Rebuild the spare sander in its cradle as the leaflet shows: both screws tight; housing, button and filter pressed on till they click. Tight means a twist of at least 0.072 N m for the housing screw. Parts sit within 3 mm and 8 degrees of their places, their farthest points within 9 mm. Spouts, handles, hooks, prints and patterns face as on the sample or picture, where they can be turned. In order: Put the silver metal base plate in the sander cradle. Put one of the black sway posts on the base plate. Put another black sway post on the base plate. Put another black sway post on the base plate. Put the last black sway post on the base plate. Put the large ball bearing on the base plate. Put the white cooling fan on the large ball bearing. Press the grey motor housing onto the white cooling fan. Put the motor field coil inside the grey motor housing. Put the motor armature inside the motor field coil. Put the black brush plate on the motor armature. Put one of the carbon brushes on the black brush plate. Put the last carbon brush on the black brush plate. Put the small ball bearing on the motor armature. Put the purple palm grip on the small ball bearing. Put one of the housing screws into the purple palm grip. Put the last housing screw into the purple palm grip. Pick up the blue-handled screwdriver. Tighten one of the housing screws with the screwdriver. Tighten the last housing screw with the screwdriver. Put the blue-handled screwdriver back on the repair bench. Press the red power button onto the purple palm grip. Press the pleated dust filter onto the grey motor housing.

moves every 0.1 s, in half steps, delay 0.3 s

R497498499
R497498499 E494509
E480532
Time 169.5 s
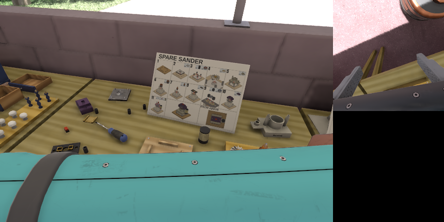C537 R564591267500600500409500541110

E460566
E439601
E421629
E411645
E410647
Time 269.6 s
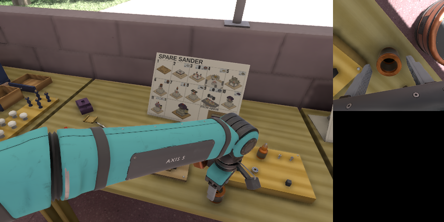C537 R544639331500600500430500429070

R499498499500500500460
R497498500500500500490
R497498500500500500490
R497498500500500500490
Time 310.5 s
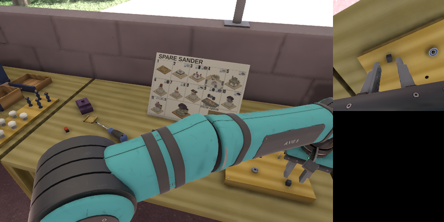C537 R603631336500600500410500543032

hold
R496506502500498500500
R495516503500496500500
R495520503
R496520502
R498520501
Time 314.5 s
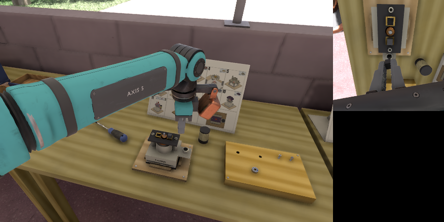C537 R513609367501600500504500600011

R467528511
R486530503
R496520499
hold
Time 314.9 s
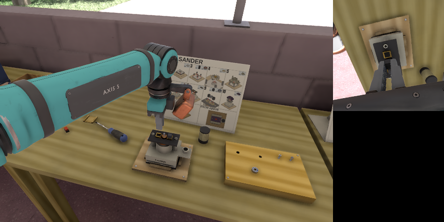C537 R498611371500600500524500597011

hold
hold
hold
hold
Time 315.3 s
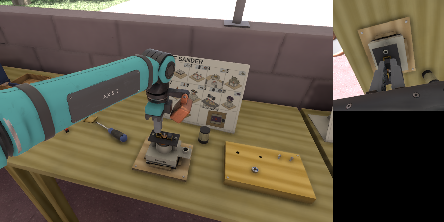C537 R497614372500600500525500597011

hold
R500498498
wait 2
R501502496
R500504494
R502508493
R500508494
R501510496
R499510496
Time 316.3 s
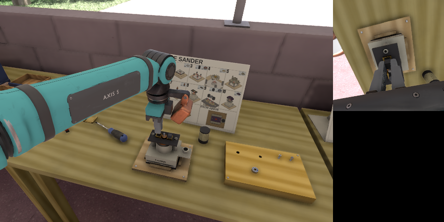C537 R497615371500600500525500597011

R500510498
R500510498
hold
hold
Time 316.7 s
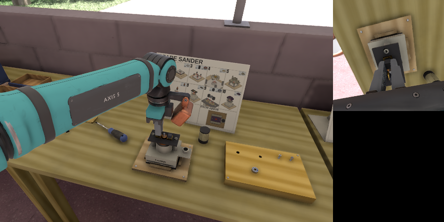C537 R498616371500600500525500597011

hold
R498500499
hold
R498502499
R498504499
R498506499
R498508499
hold
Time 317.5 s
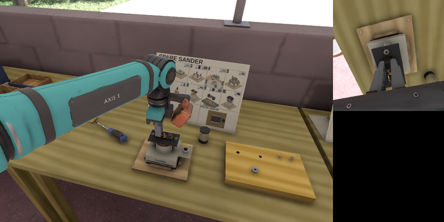C537 R498618371500600500525500597011

hold
R498502499500500502500
R498498499
hold
R496496499
R496498499
R496500499
R496502499
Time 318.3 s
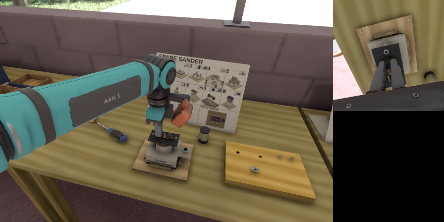C537 R498618371500600500525500597011

R496504499
R498506499
R498508499
hold
hold
R498504499
R496498499
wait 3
R496500499
R496502499
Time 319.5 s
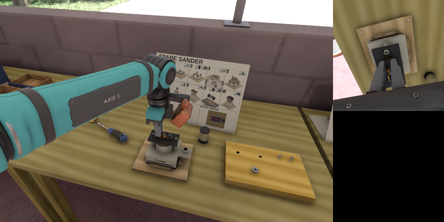C537 R497618371500600500525500597011

R496504499
R496506499
R498506499
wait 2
R498504499500500500510
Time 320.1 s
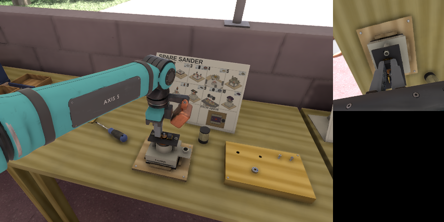C537 R497618371500600500525500597011

R498504499500500500508
hold
hold
R500490498
R500478498
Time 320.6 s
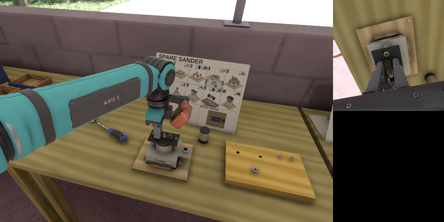C537 R497619371500600500525500597019

R505464497
R515454494
R540458488
R571470480
R610484472
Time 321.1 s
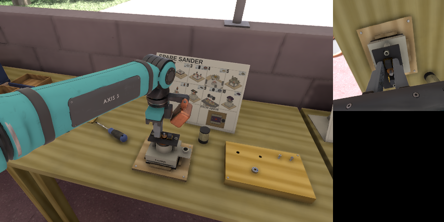C537 R497617371500600500525500597019

R643494461
R664498456500500500522
R673498451
R677502450
